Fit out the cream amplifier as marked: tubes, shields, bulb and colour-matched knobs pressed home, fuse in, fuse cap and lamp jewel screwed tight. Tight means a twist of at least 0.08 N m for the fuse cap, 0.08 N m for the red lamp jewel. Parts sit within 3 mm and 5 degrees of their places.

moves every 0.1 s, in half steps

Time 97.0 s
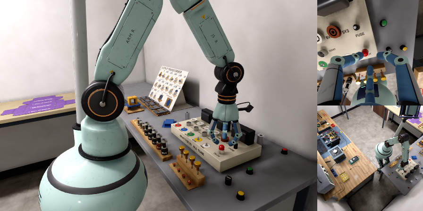C519 R556591405500600500472500404037t500473646i523513646m477513646e504458398

R504504456500426500500
R504510456500424500500
R504514456498424500500
R504518456498424500500
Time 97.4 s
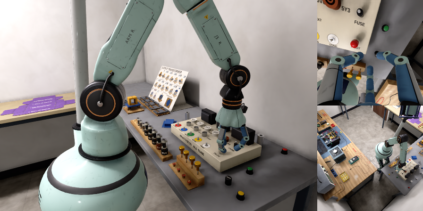C519 R557592396500600500527500404037t500473646i523513646m477513646e506459394

R504520456500424500500
R504520456500424500500
R504522456500424500500
R504522456500424500500
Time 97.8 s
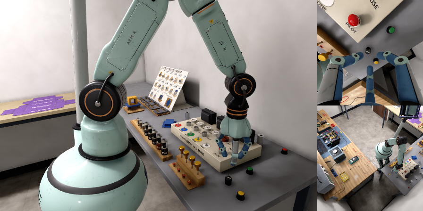C519 R558597386500600500575500433037t500473646i523513646m477513646e510461390

R504522456500424500500
R503524454500424500500
R504526456500424500500
R504528458498426500500
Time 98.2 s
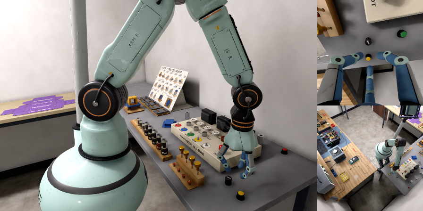C519 R559602376500600501599500483037t500473646i523513646m477513646e514465385

R505530460498430499500
R504532466500440500500
R503532477500460500500
R501528487500480500500
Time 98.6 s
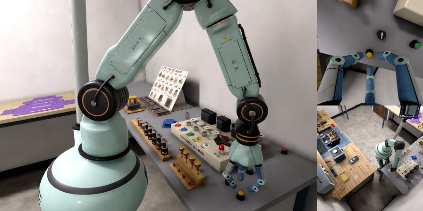C519 R559609369500600500597500526037t500473646i523513646m477513646e520469381

R499516496
hold
hold
hold
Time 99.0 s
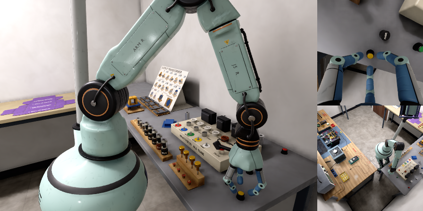C519 R559611368500600500596500529037t500473646i523513646m477513646e521471380

R499514502t500505500i496498500m504498500
R499528502
R499530502t500505500m504498500
R500524502t500505500i496498500m504498500
